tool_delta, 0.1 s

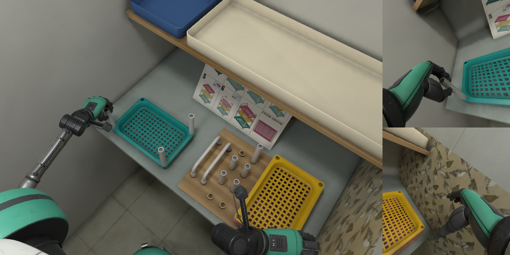R 241 771 117, 34 94 9, 94 -33 -11, 96, tips 15 -12 123, 21 106 124, 4 106 125, -13 107 122, -28 104 102. L -329 944 609, 7 96 27, -19 28 -94, 13, tips 15 -32 124, 24 -59 125, 5 -60 125, -10 -43 56, -22 -42 51. Camera 1094, 0 87 50, 100 0 0

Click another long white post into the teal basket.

R500504502500500500500t500500500i500500500m500500500r500500500 L503498495500500500488t502479492i498511496m500511495r500500500l501501501
